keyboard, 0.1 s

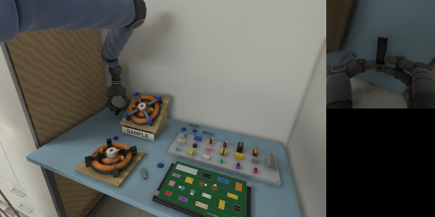R -276 537 1074, -1 100 0, -100 -1 -1, 17, tips 0 -21 158, 15 17 160, -15 18 160. Base. Camera 583, 1 44 90, 100 -1 0

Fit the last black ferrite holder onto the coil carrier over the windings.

> a4 s1 q4 x14
